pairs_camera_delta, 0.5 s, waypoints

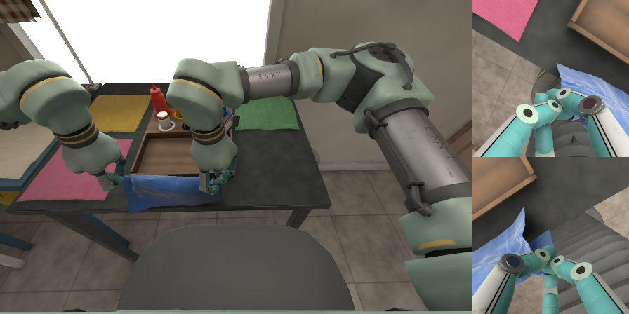R -36 54 471, 9 64 76, 52 62 -58, 10, tips 0 -1 146, -13 2 141, -22 13 145. L -293 60 467, -8 64 76, 48 -65 60, 5, tips 0 2 144, -18 10 133, 6 -7 137. Base. Head 0 50. Camera 511, 0 -64 -77

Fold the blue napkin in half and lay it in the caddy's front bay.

R: position x=+0 y=+0 z=+0 grip=+1 thumb thumb_x=+0 thumb_y=+10 thumb_z=-6 index index_x=-1 index_y=-10 index_z=-4 middle middle_x=+8 middle_y=-5 middle_z=-4 | L: position x=-1 y=+0 z=+0 rotation rx=+0.0 ry=-0.1 rz=+0.0 grip=-5 thumb thumb_x=+0 thumb_y=-4 thumb_z=-3 index index_x=+6 index_y=-4 index_z=+6 middle middle_x=-10 middle_y=+5 middle_z=+4 | base forward=+0 left=+0 turn_left=+0.0
